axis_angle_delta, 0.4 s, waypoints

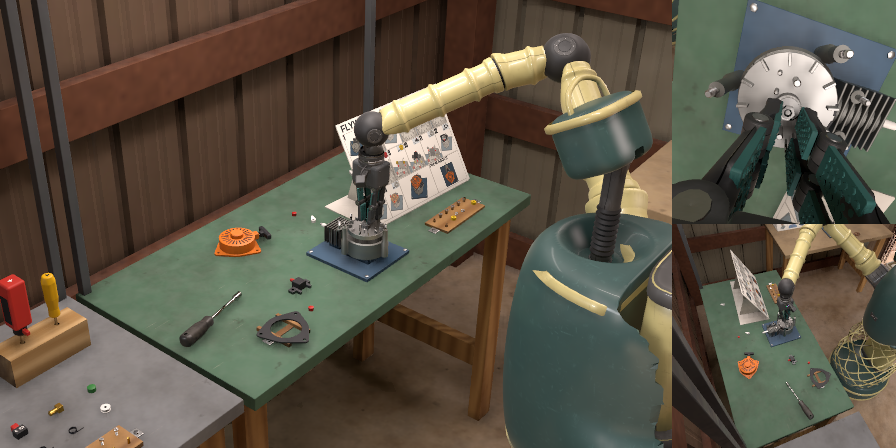R 729 -175 123, 0 0 -100, 100 2 0, 16. Base. Camera -517 1448 1279, 56 -66 -50, -77 -64 0

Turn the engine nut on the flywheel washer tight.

position: -0.7 3.5 0.1; rotation: -0.81 0.50 -0.32 0.3; gripper: 1.4
base: 0.0 0.0 0.0
